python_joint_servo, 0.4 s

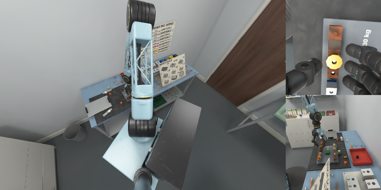R joints 61 42 18 131 -53 15 33, 394 -335 97, 0 0 -100, 88 -48 0, 36, tips 0 -30 176, 30 28 178, 0 29 178, -30 28 178. Torso joints 627. Base. Camera -25 139 968, 28 -50 -82, -87 -49 0
arm.servo_j([1.063, 0.727, 0.312, 2.280, -0.926, 0.256, 0.580])
arm.gripper.move(0.036)
arm.move_thumb(0.000, -0.030, 0.176)
arm.move_index(0.030, 0.028, 0.178)
arm.move_middle(0.000, 0.029, 0.178)
arm.move_ring(-0.030, 0.028, 0.178)
torso.move(0.627)
base.move(0.000, 0.000, 0.000)

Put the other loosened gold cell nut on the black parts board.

arm.servo_j([0.906, 0.705, 0.140, 2.279, -0.518, 0.182, 1.184])
arm.move_thumb(0.000, -0.031, 0.176)
